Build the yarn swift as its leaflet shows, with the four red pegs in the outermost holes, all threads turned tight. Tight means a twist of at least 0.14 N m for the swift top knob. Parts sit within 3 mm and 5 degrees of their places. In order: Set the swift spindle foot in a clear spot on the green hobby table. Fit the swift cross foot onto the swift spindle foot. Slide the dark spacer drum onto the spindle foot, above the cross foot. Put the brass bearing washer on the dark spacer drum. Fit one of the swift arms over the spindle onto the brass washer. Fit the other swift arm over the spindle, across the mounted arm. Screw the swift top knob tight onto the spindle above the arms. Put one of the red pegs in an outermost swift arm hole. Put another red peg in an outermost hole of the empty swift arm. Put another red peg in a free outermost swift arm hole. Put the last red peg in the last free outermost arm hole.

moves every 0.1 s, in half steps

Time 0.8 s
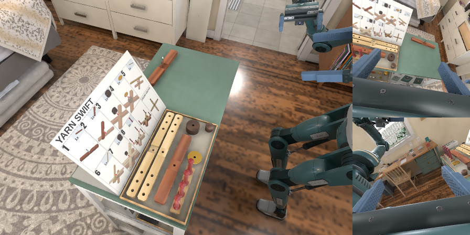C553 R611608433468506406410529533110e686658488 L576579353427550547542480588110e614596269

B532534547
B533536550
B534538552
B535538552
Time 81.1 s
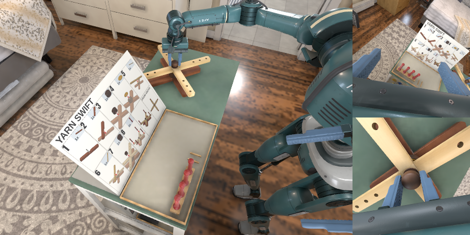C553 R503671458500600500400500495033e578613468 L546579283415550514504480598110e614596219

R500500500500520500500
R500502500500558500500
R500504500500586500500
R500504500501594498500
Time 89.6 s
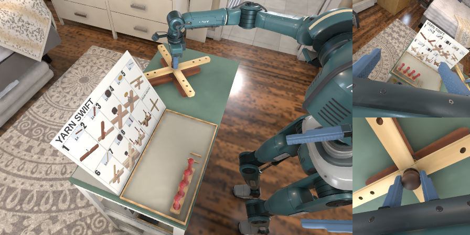C553 R503672458500600500495500600032e578616468 L546579283415550514504480598110e614596219

R500500500500610500500
R500500500502610501500e497498501
R500500500503610499500
R499500502503610499500
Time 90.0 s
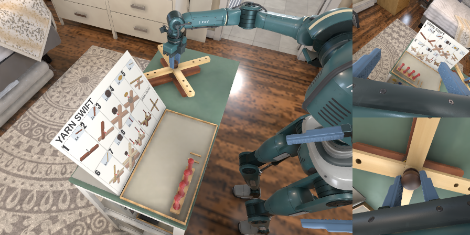C553 R503672458500600499569501572032e578617468 L546579283415550514504480598110e614596219

R499500502503610499500
R500500500503610499500
R500500500503612499500
R500500500501610498500
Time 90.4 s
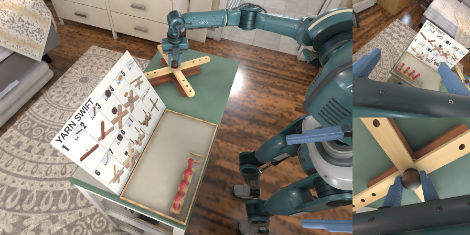C553 R503672458499600499600501500032e578618468 L546579283415550514504480598110e614596219

R500500500501610498500
R500500500501610498500
R501502498501608498500
R501502498501602498500
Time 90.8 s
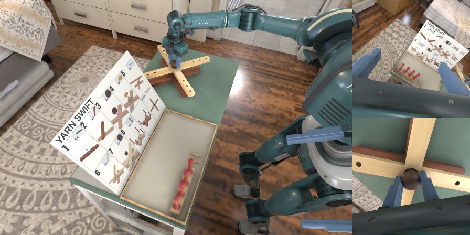C553 R503672458499600500569500428032e578619467 L546579283415550514504480598110e614596219

R501500498501566498500
hold
hold
R500500500498500499500
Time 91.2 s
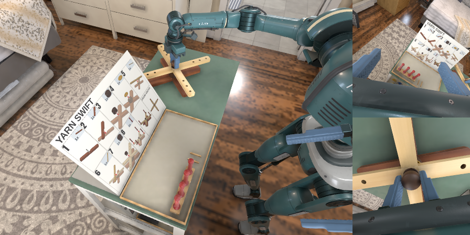C553 R503672458499600500545500411032e578620467 L546579283415550514504480598110e614596219

hold
hold
R501500498500494500510
R501500498500480500500
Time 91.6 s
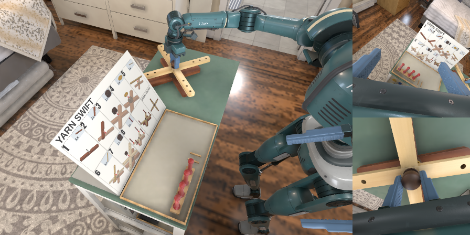C553 R503672458499600500547500411037e578620467 L546579283415550514504480598110e614596219

R502500501498446499500
R499500502498412499500
R499500502498396499500
R500500500500390500500
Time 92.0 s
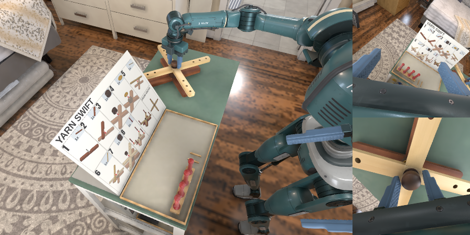C553 R503672458500600499586499449042e578619467 L546579283415550514504480598110e614596219

R500500500499390502500
R500500500500392500500
R500500500498390499500
R500500500498392499500
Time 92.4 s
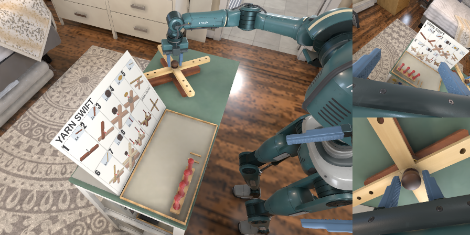C553 R503672458500600499596500528042e578618467 L546579283415550514504480598110e614596219

R500500500499392502500
R500500500499390502500
R500500500498392499500
R500500500498392499500
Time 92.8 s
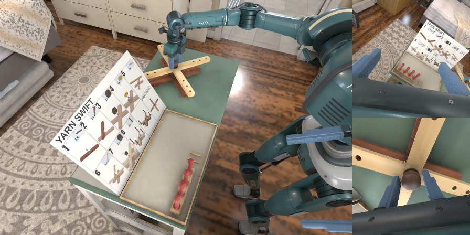C553 R503672458500600500547500588042e578617467 L546579283415550514504480598110e614596219

R500500500497390501500
R500500500499390502500
R500500500500392500500
R500500500500390500500
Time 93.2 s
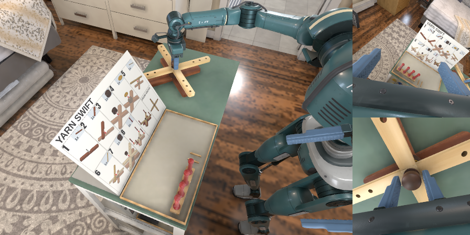C553 R503672458500600500468500595042e578616468 L546579283415550514504480598110e614596219

R500500500497392501500
R500500500497390501500
R500500500498392499500
R500500500500392500500
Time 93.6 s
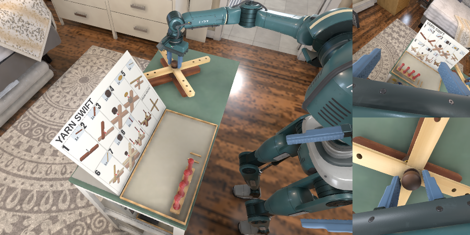C553 R503672458500600499410500543042e578615468 L546579283415550514504480598110e614596219

R500500500500390500500
R500500500498392499500
R500500500498390499500
R500500500497390501500
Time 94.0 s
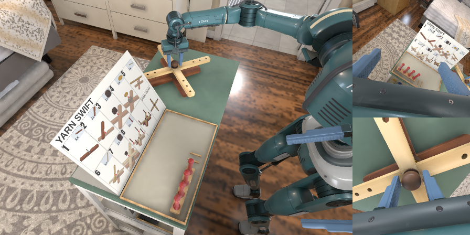C553 R503672458500600500406500465042e578614468 L546579283415550514504480598110e614596219

R500500500497392501500
R500500500500392500500
R500500500500392500500
R500500500500400500460
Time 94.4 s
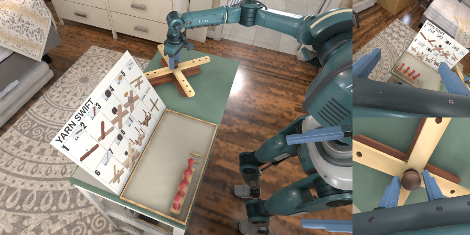C553 R503672458500600500460500408042e578614468 L546579283415550514504480598110e614596219

R499500502500438500460
R500500500500488500460
R500500500500544500500
R500500500500588500500
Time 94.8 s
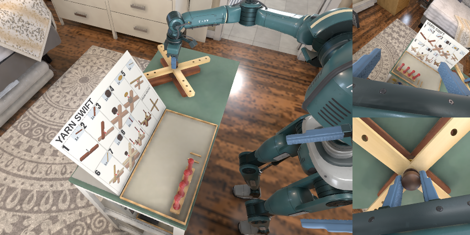C553 R503672458500600500473500404032e578613468 L546579283415550514504480598110e614596219

R500500500500606500500
R500500500500608500500
R500500500503610499500
R500500500503610499500
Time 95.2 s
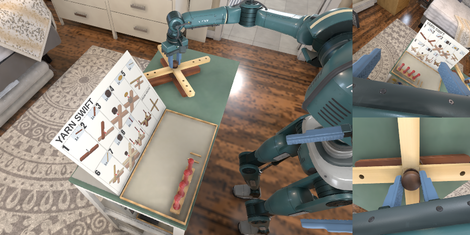C553 R503672458500600499412500452032e578614468 L546579283415550514504480598110e614596219

R500500500503608499500
R500500500501608498500
R500500500501610498500
R500500500503610499500
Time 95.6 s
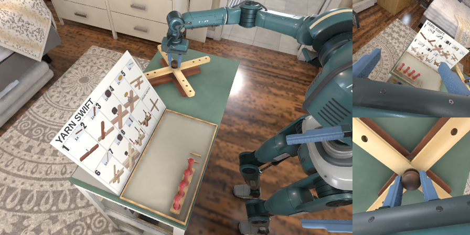C553 R503672458500600499405500531032e578615468 L546579283415550514504480598110e614596219

R500500500503608499500
R500500500501610498500
R500500500501610498500e498496499
R500500500501610498500
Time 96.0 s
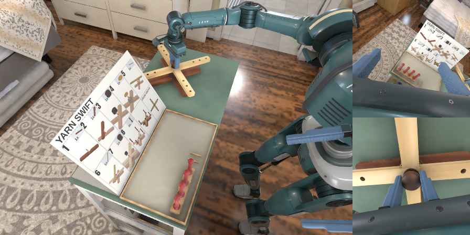C553 R503672458500600499456501590032e578616468 L546579283415550514504480598110e614596219

R500500500501610498500
R500500500503610499500
R501500498503612499500
R500500500501610498500
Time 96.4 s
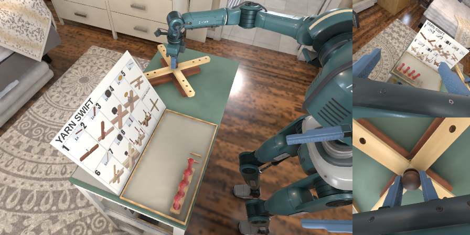C553 R503672458500600499536501593032e578616468 L546579283415550514504480598110e615596219

R500500500501610498500
R500500500503608499500
R500500500503608499500
R502500501501610498500
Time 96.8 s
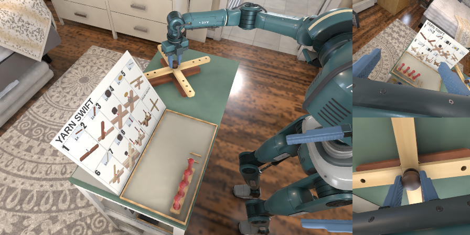C553 R503673458499600499592501539032e578617468 L546579283415550514504480598110e615596219

R500500500502612496500
R500500500502610496500
R500500500503608499500
R502500501501610498500
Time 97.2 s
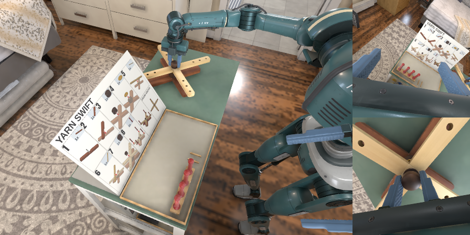C553 R503673458499600499592501460032e578619467 L546579283415550514504480598110e615596219

R502500501501610498500
R500500500501604498500
R500500500501566498500
hold
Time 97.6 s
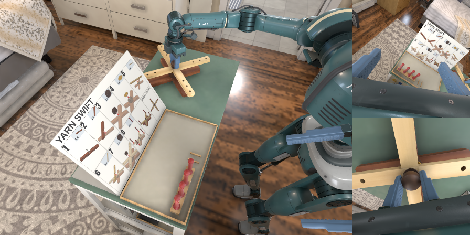C553 R503673458499600499546500411032e578620467 L546579283415550514504480598110e615596219

R500500500501504498500
hold
hold
R500500500500492500510
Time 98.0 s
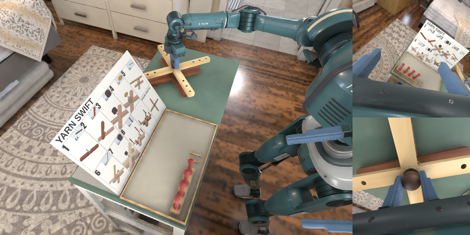C553 R503673458500600500544500410032e578620467 L546579283415550514504480598110e615596219

R500500500500480500500
R502500501500446500500
R500500500498412499500
R500500500498394499500
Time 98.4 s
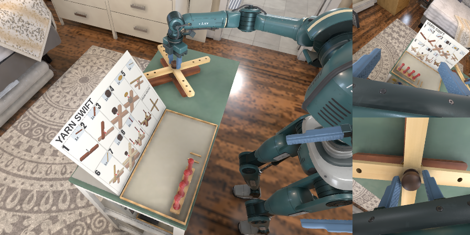C553 R503673458500600499575500433042e578619467 L546579283415550514504480598110e615596219

R500500500500392500500
R500500500500390500500
R500500500498390499500
R500500500497392501500
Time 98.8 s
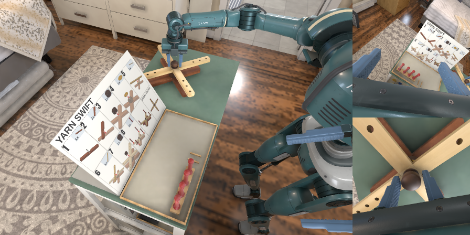C553 R503673458500600499600500508042e578618467 L546579283415550514504480598110e615596219

R500500500499392502500
R500500500499390502500
R500500500500390500500
R500500500498390499500
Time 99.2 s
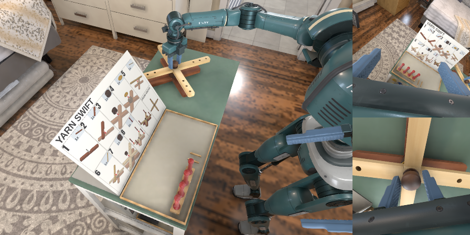C553 R503673458500600500564500577042e578617468 L546579283415550514504480598110e615596219

R500500500498390499500
R500500500497390501500
R500500500499392502500
R500500500500392500500
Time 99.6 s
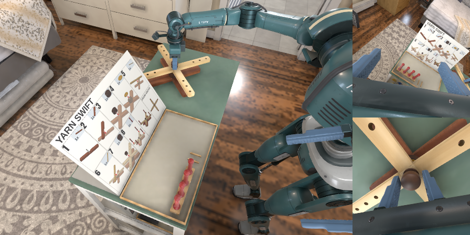C553 R503673458500600499489501599042e578616468 L546579283415550514504480598110e615596219

R500500500498390499500
R500500500498392499500
R500500500497392501500
R500500500497392501500
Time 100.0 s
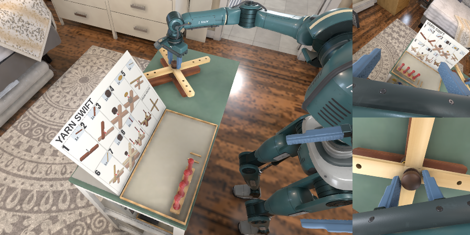C553 R503673458500600499421501561042e578615468 L546579283415550514504480598110e615596219

R500500500499390502500
R500500500500392500500
R500500500500390500500
R500500500498390499500
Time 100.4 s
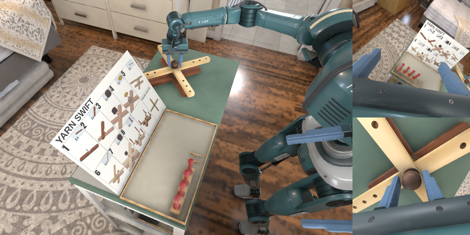C553 R503673458500600500401500484042e578614468 L546579283415550514504480598110e615596219

R500500500498392499500
R500500500498392499500
R500500500497392501500
R500500500497390501500
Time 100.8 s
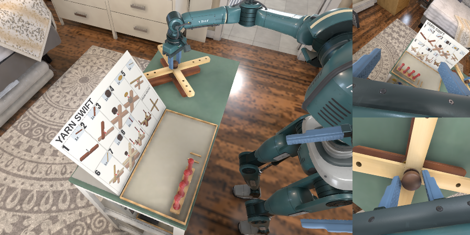C553 R503673458500600499443499418042e578614468 L546579283415550514504480598110e615596219

R500500500500400500460
R500500500500440500460
R500500500500488500464
R500500500500544500500
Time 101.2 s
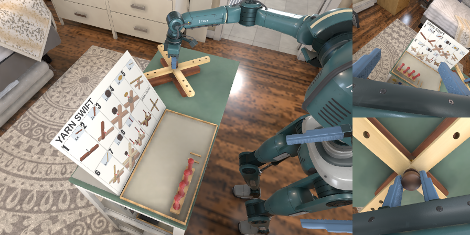C553 R503673458500600499485499401032e578613468 L546579283415550514504480598110e615596219

R500500500502586501500
R500500500502608501500
R500500500500610500500
R500500500501610498500
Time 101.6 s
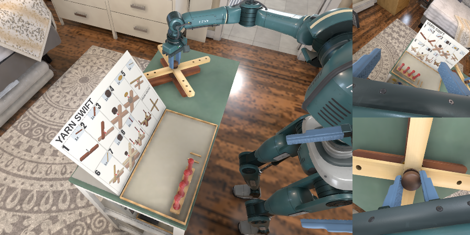C553 R503673458500600499424499435032e578614468 L546579283415550514504480598110e615596219

R500500500503608499500
R500500500503610499500
R500500500501610498500
R500500500501610498500
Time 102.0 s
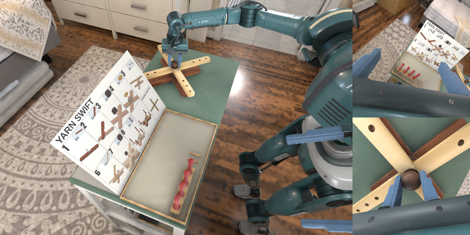C553 R503673458499600499401500511032e578615468 L546579283415550514504480598110e615596219

R500500500501608498500
R500500500501610498500
R500500500503610499500e498496499
R500500500503612499500
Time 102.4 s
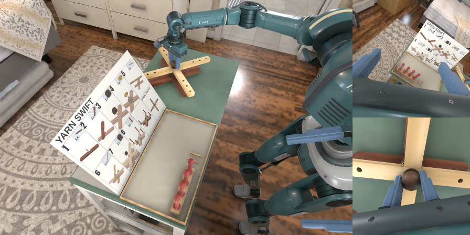C553 R503673458500600500439500579032e578615468 L546579283415550514504480598110e614596219

R500500500501610498500
R500500500501610498500
R500500500503608499500
R500500500502610501500
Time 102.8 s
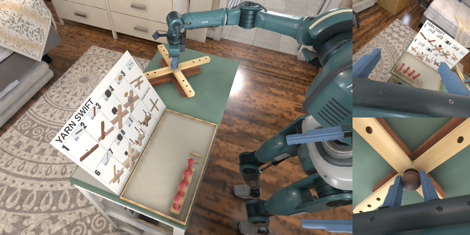C553 R503673458500600499515501599032e578616468 L546579283415550514504480598110e614596219

R500500500503610499500
R500500500503610499500
R500500500503612499500
R502500501503610499500
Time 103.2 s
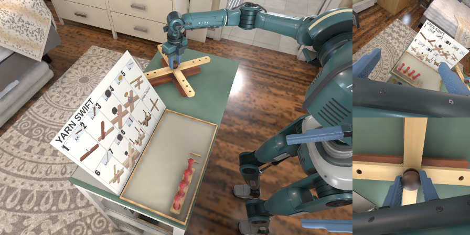C553 R503673458499600499582501557032e578617468 L546579283415550514504480598110e614596219

R502500501501610498500
R502500501501610498500
R500500500501612498500
R500500500502610496500
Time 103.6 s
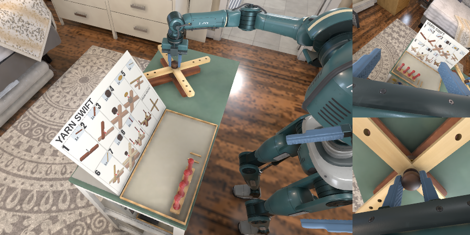C553 R503673458499600499598501480032e578618467 L546579283415550514504480598110e614596219

R500500500501610498500
R500500500501608498500
R500500500501602498500
R500500500501566498500
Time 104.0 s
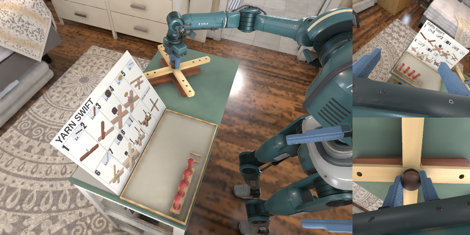C553 R503673458500600499555499416032e578620467 L546579283415550514504480598110e614596219

R500500500500526500500
hold
R500500500500500500500
R500500500500498500510
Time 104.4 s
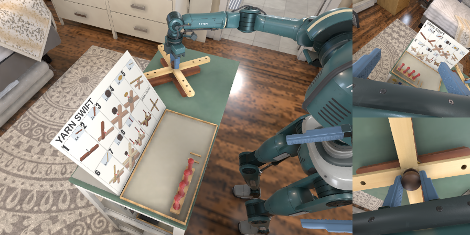C553 R503673458500600499545499410032e578620467 L546579283415550514504480598110e614596219

R500500500500492500500
R500500500500480500500
R500500500500446500500
R500500500500412500500
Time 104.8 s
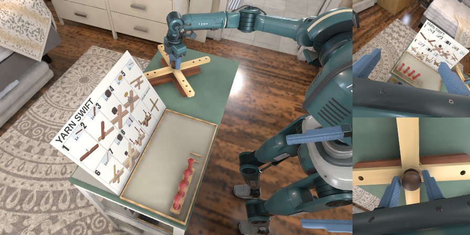C553 R503673458500600500561500421042e578620467 L546579283415550514504480598110e614596219

R500500500497394501500
R500500500497392501500
R500500500500390500500
R500500500500392500500
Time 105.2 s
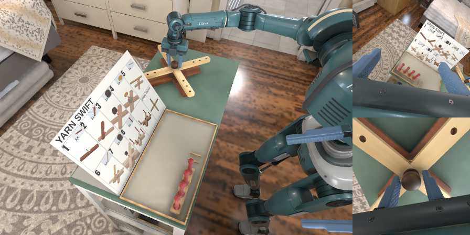C553 R503673458500600500599500488042e578618467 L546579283415550514504480598110e614596219

R500500500498390499500
R500500500498394499500
R500500500499394502500
R500500500499390502500
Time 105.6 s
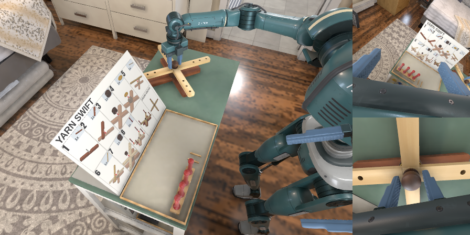C553 R503673458500600500578500563042e578617467 L546579283415550514504480598110e614596219

R500500500498390499500
R500500500498390499500
R500500500497392501500
R500500500499392502500
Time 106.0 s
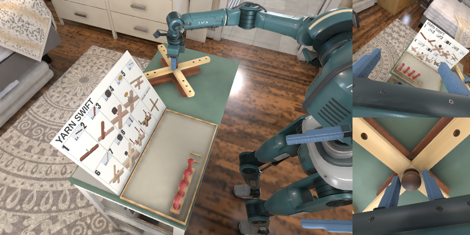C553 R503673458500600499508501600042e578616468 L546579283415550514504480598110e614596219

R500500500500392500500
R500500500498390499500
R500500500498392499500
R500500500497390501500
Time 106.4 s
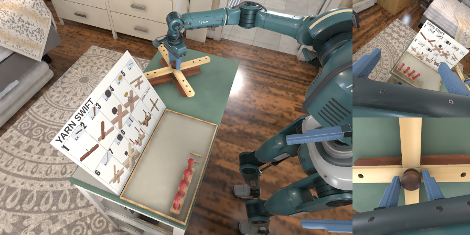C553 R503673458500600500434501575042e578615468 L546579283415550514504480598110e614596219

R500500500497390501500
R500500500499392502500
R500500500500392500500
R500500500500392500500
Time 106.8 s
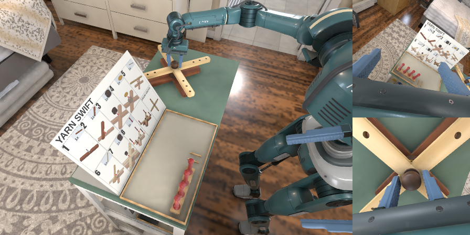C553 R503673458500600500400500504042e578615468 L546579283415550514504480598110e614596219

R500500500498392499500
R500500500498392499500
R500500500498390499500
R500500500497390501500
